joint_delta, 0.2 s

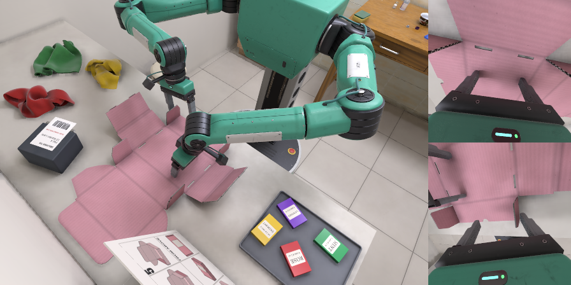R joints 82 35 -77 108 -92 86 -108, 554 -75 71, 6 23 -97, 0 -97 -23, 92. L joints 99 22 -109 79 -70 65 -37, 673 49 17, 0 -24 -97, 100 2 0, 92. Torso joints 530. Base. Camera 1008 376 737, -51 -34 -79, -63 78 6

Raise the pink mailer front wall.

R500544472595355471561500 L492498496499495492500500 T499 B500500500
